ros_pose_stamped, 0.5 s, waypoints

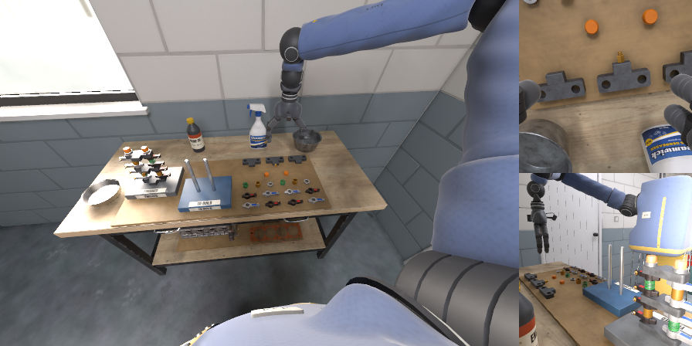R 756 -314 195, 0 0 -100, 38 92 0, 116, tips 0 -71 177, 15 68 178, -15 68 178. Base. Head -15 45. Camera 135 -28 655, 67 -18 -72, -26 -97 0
pose: {position: {x: 0.7563, y: -0.3139, z: 0.1953}, orientation: {x: -0.195, y: -0.981, z: -0.001, w: 0.003}}
gripper: {position: 0.1161}
thumb: {thumb_x: 0.0000, thumb_y: -0.0706, thumb_z: 0.1767}
index: {index_x: 0.0152, index_y: 0.0679, index_z: 0.1780}
middle: {middle_x: -0.0152, middle_y: 0.0679, middle_z: 0.1780}
base: {forward: 0.0000, left: 0.0000, turn_left: 0.000}
head: {pan: -0.264, tilt: 0.792}

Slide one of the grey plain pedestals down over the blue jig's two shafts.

pose: {position: {x: 0.7761, y: -0.3882, z: 0.1167}, orientation: {x: -0.129, y: -0.992, z: -0.002, w: -0.002}}
gripper: {position: 0.1009}
thumb: {thumb_x: 0.0000, thumb_y: -0.0619, thumb_z: 0.1772}
index: {index_x: 0.0152, index_y: 0.0579, index_z: 0.1784}
middle: {middle_x: -0.0152, middle_y: 0.0579, middle_z: 0.1784}
base: {forward: 0.0001, left: 0.0001, turn_left: -0.001}
